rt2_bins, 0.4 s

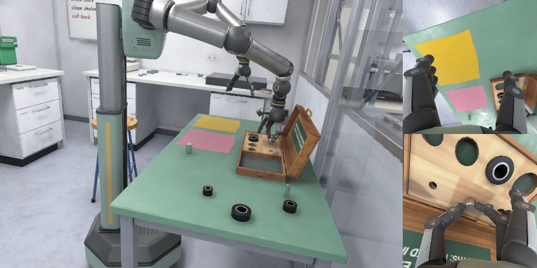R 648 -215 64, -1 4 -100, -21 98 4, 18, tips 0 -19 144, 23 79 145, 0 17 147, -23 79 145. L 572 171 204, 0 0 -100, 79 -61 0, 126, tips 0 76 145, 23 -74 147, 0 -74 147, -23 -74 147. Base. Camera 183 -1344 465, 11 94 -33, 99 -9 8

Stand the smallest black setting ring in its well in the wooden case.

0 87 80 143 128 128 137 163 128 117 128 128 143 119 128 141 128 128 143 119 128 128 128 128 128 128 0 128 128 128 128 128 128 128 128 128 128 128 128 128 128 128
